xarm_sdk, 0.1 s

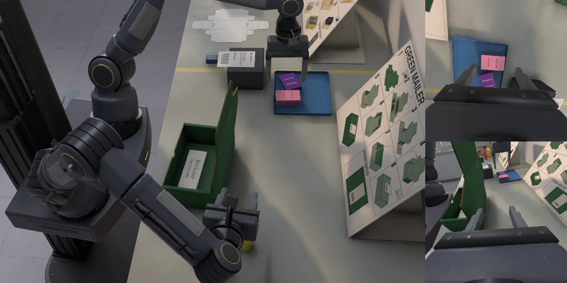R 516 -193 145, -1 94 -34, 100 1 0, 58. L 563 279 94, 3 -20 -98, -98 -17 1, 88. Base. Camera 656 -811 1039, -19 64 -74, 97 22 -6
right.set_servo_cartesian([516.4, -192.8, 145.4, -179.7, -70.0, 90.3])
right.set_gripper_position(451)
left.set_servo_cartesian([563.3, 279.3, 93.9, 179.6, -11.8, -79.9])
left.set_gripper_position(678)
base.move(0.0, 0.0, 0.0)

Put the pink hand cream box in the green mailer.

left.set_servo_cartesian([570.1, 280.9, 73.8, 179.9, -12.4, -79.8])
base.move(0.1, 0.0, 0.0)
